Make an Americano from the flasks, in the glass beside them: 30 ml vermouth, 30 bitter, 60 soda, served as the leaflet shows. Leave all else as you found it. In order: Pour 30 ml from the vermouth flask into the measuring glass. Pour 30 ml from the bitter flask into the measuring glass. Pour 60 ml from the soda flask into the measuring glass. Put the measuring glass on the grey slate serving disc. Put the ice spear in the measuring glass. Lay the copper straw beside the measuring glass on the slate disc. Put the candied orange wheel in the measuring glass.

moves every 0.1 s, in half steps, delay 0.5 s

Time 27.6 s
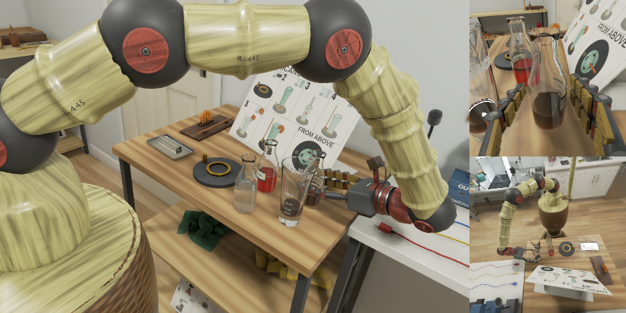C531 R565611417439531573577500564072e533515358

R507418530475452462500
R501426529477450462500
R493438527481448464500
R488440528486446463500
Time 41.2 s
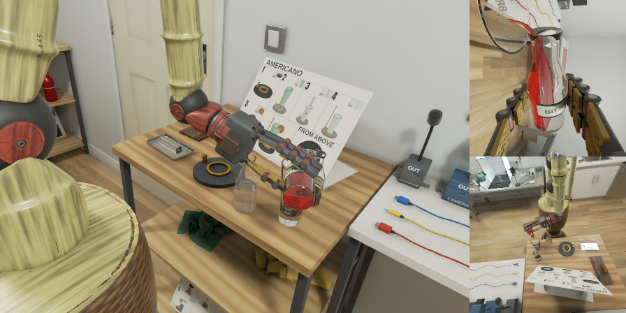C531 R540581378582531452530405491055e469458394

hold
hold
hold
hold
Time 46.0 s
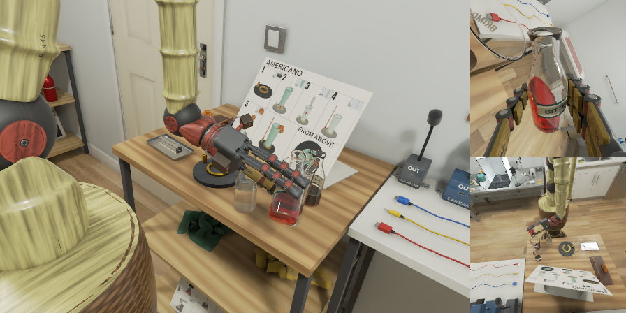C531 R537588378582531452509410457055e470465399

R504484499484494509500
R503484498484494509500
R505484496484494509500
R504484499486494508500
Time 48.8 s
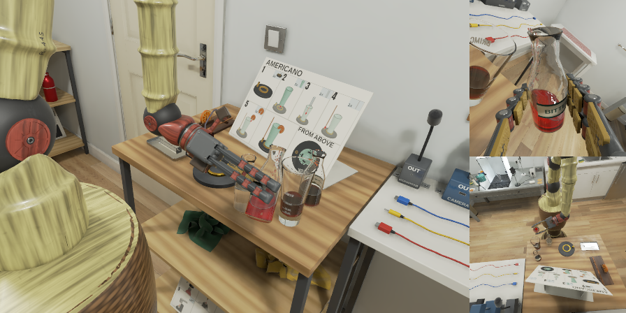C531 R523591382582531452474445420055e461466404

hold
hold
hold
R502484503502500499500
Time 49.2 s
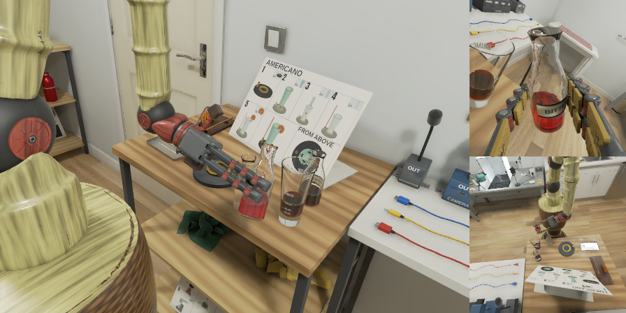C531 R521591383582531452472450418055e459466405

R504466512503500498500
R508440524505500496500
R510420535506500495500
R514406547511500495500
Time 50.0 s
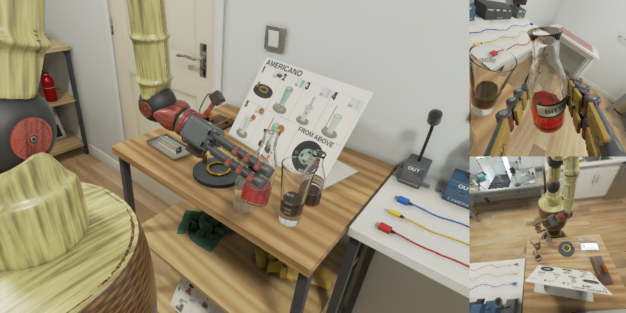C531 R523580388583531454471453417055e454457397

R527488594524500485500
R522530588523500488500
R517564574522498489500
R512586558520498490500
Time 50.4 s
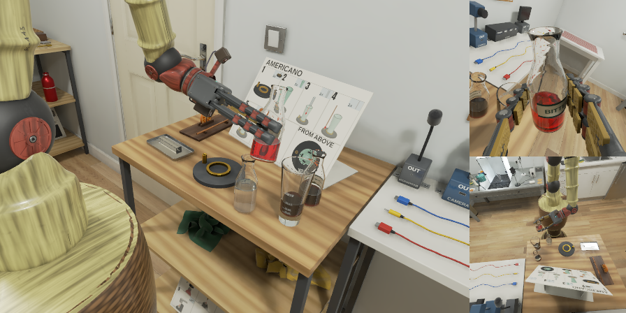C531 R527562402584532457468465412055e448448387

R507596547517498493500
R505600538515498497500
R504602532512498496500
R504604526512498496500
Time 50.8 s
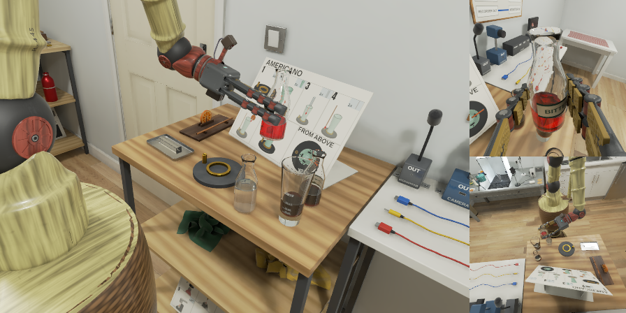C531 R532567421587531461465483408055e451455399

R502602520510498497500
R501592512507498500500
R498576504504498499500
R499556498
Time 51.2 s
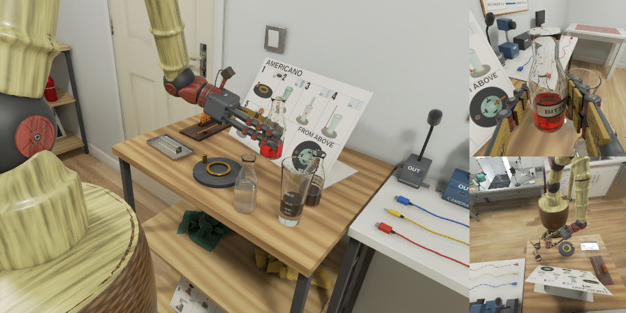C531 R533588430588530464464494407055e456471415

R499536496
R499518496
R499508496
hold
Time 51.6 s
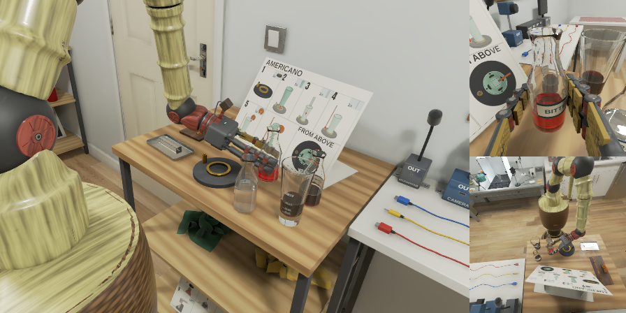C531 R534609435589530466465500406055e460487426

hold
R500500497500500500518
hold
hold
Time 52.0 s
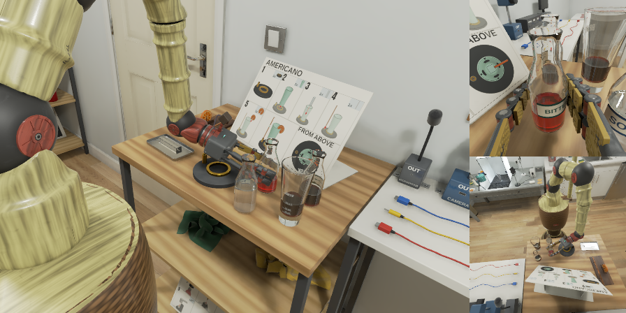C531 R534613434589531467465500406055e461492428

hold
hold
hold
hold
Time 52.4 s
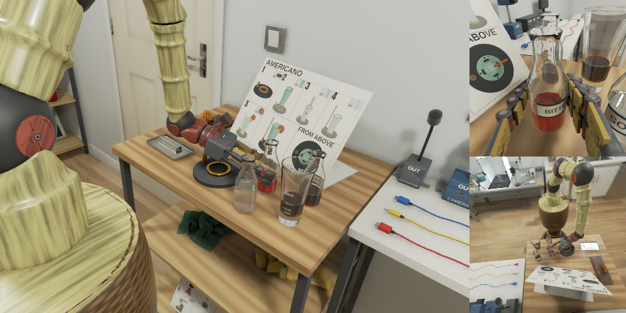C531 R534613434589531467465500406055e461492428

hold
hold
hold
R488492501501500502515
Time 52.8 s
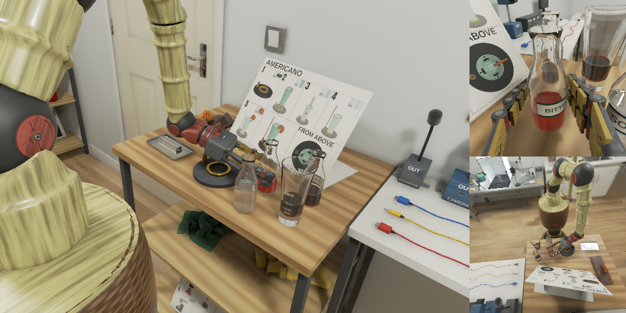C531 R534614434589531467465500406072e461492429

R475488506
R453480514
R439472517
R432458515500502500500
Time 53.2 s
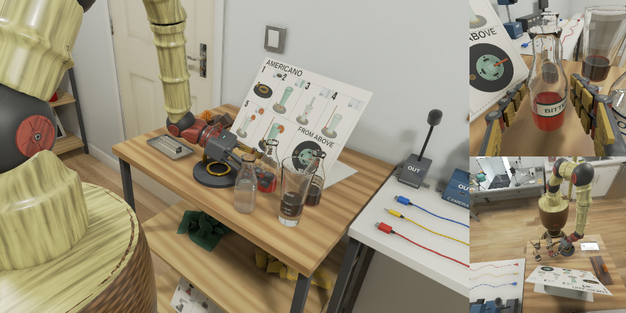C531 R534613434589531467465500406073e461492429

R433448499500506500500
R438446466500512500500
R443456438500518500500
R448492424499520498500
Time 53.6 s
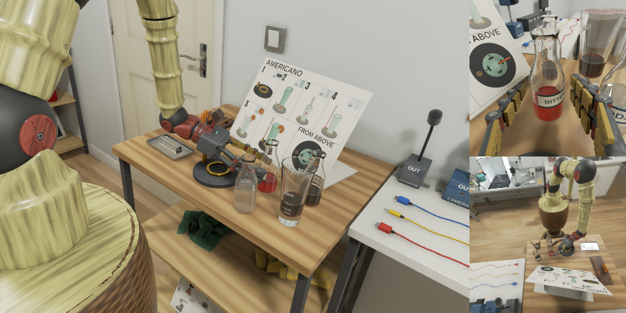C531 R523609438589531467465500406078e454489429

R452526431499520498500
R468540452499514498500
R481532474500510500500
R492516486
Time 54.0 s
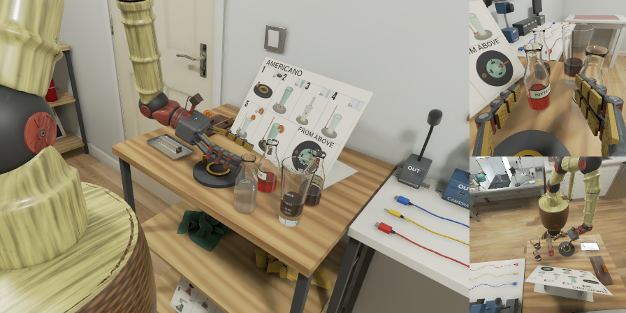C531 R509600430586532460458500409088e444480425

hold
hold
hold
R508500494
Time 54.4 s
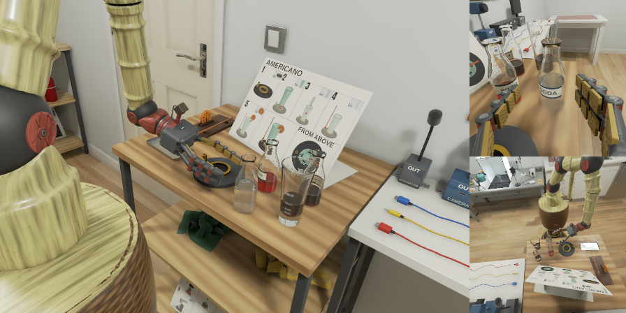C531 R503607422583530453450500413088e442485428

R516504488
R528508480
R534510475
R537512473
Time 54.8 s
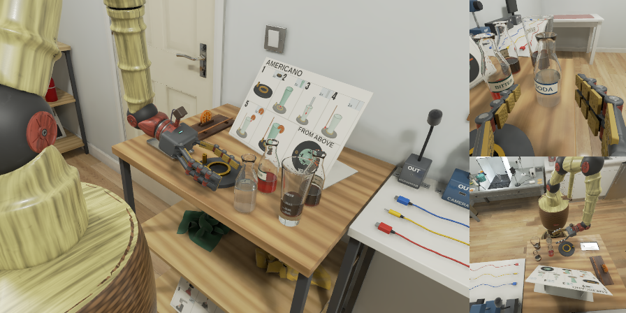C531 R503608422582531452449500414088e442486428

R536512474
R532510476
R530508480
R523506484
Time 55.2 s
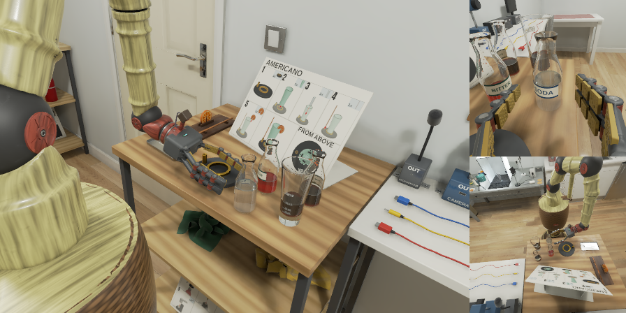C531 R508610419582531452449500414088e446487428

R515502489
R505500494
hold
hold
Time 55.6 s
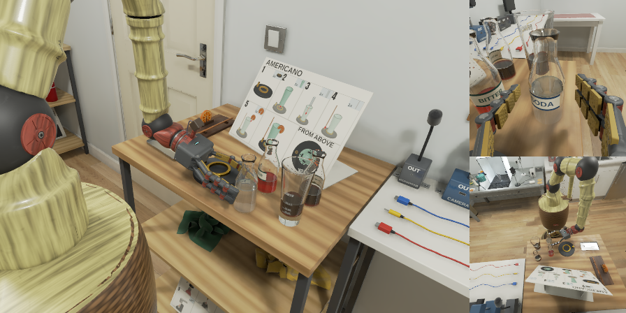C531 R516613414582531452449500414088e453489427

hold
R500496497500500500460
R500496497500500500460
R500498497500500500460
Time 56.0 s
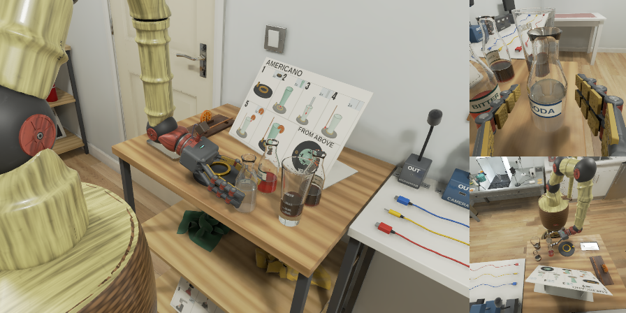C531 R517613413582531452449500414088e454490427

R500498497
R500498497500500500460
R500496497500500500460
R500496497500500500460
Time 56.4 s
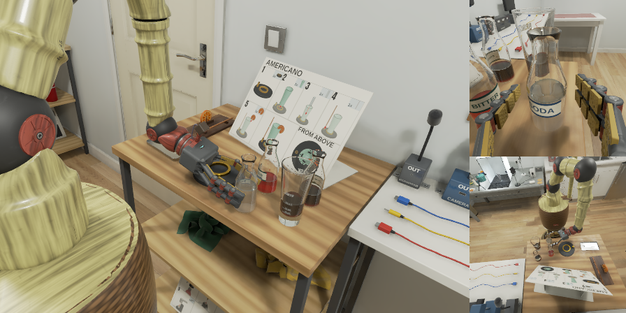C531 R517613413582531452449500414088e454490427

R500496497500500500460
R500498497500500500460
R500498497500500500490
R500498497501500502490
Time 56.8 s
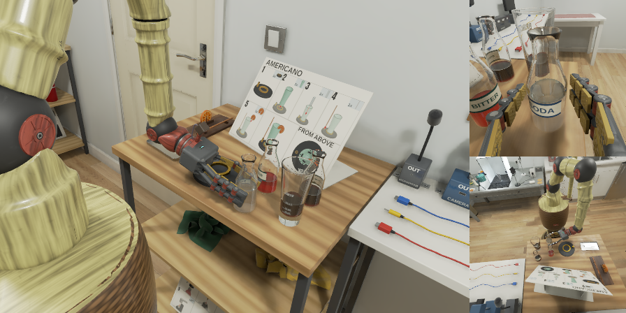C531 R517613413582531452449500414058e455490427

R500498497503500500490
hold
R500498497500500500500
hold
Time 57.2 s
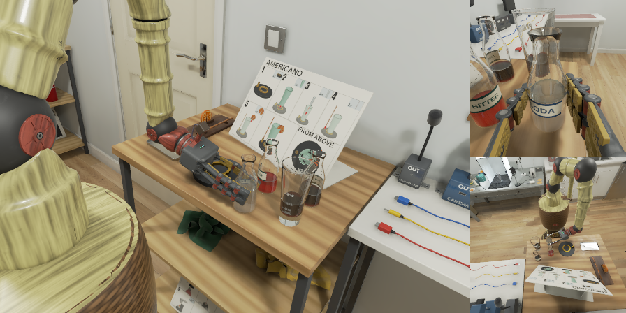C531 R517613413582531452449499414054e455490427

hold
R500498497
hold
hold
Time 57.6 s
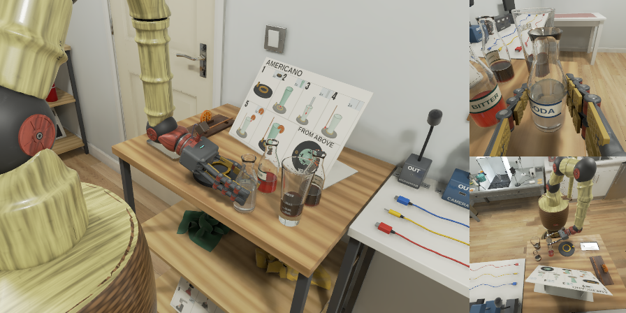C531 R517613413582531452449500414054e455490427

R500490497
R500480497
R500460497
R500448493498500501500
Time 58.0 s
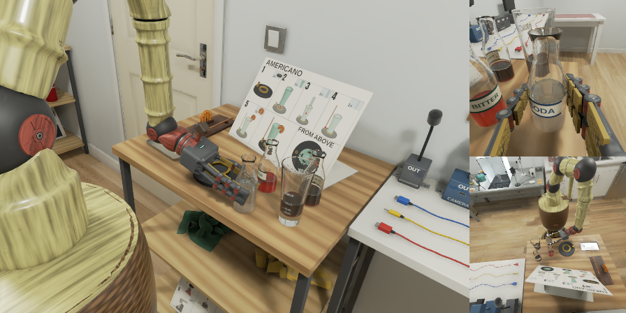C531 R517613413582531452449500414054e455490427

R500442473489500508500
R501444447476500515500
R504450428466500522500
R504456420463500524500
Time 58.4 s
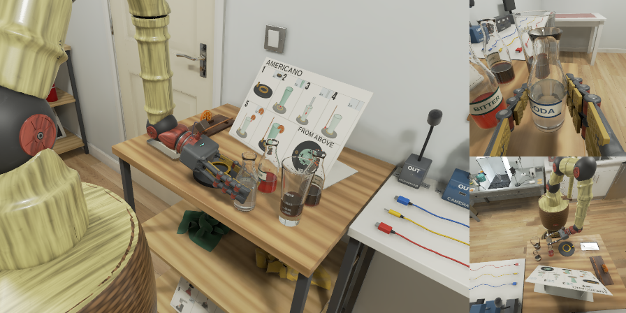C531 R518608413582531452450500414054e454486425

R502460422463502524500
R501462427465502523500
R502470444473502517500
R501480464484500512500
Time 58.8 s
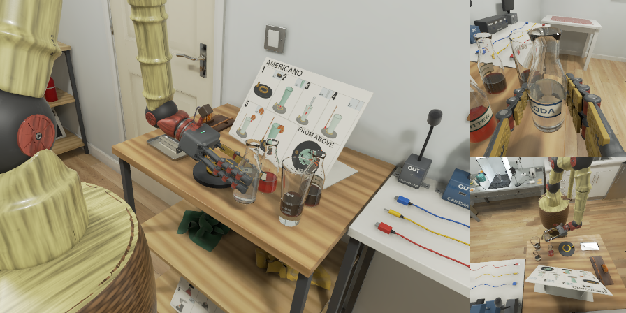C531 R518598402578532447452477415054e455475417

R501490484492500506500
R500494493
hold
hold
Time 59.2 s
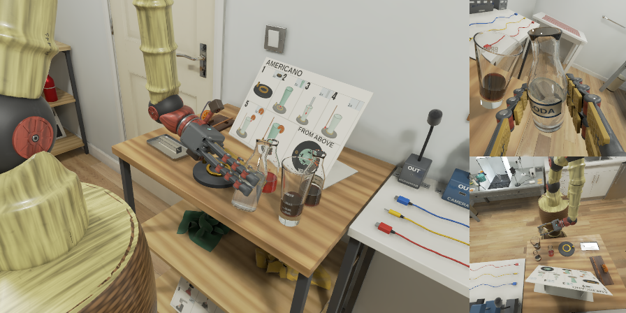C531 R518592388573531439457453423054e458468410

hold
hold
hold
hold
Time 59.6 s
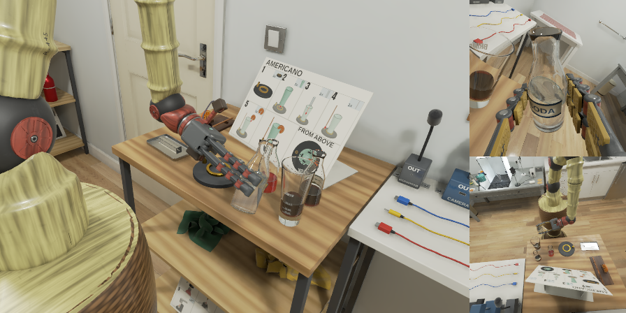C531 R518591387573531439458450424054e458468409

R509498491494498505500
R517500485487496509500
R525500480482492516500
R529498479477490519500
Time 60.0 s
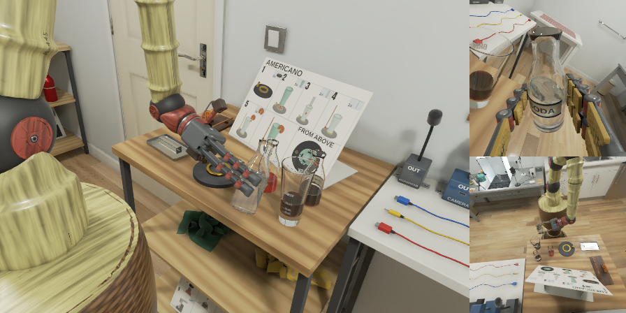C531 R518591387573531439458450424054e458468409

R530496480475488520500
R530496483475488520500
R529494486475488523500
R529492489475488523500
